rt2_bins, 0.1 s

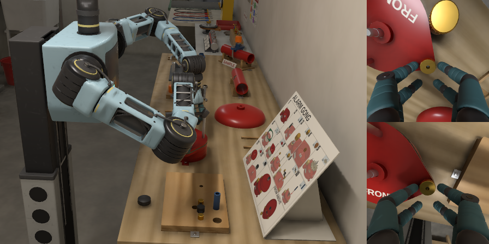R 329 41 77, 0 0 -100, 30 -95 0, 33, tips 18 -25 131, 19 25 131, -19 18 128, -19 -19 129. L 362 242 77, 0 0 -100, -59 80 0, 33, tips 19 25 131, 19 -25 131, -19 -18 128, -19 18 128. Base. Camera 341 -1209 733, 0 91 -41, 100 2 4

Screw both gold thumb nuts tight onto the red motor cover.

0 128 128 128 128 128 130 178 128 128 128 128 128 128 128 128 128 128 127 128 128 129 128 128 128 130 178 128 128 128 128 128 128 128 128 128 128 128 128 128 128 128
